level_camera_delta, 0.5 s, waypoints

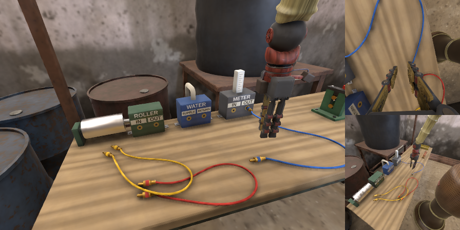R 280 323 476, 0 100 0, -4 0 -100, 31. Base. Camera 1260, -3 47 88, 100 7 0

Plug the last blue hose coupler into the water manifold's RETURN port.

R488529455500478500500 B500500500
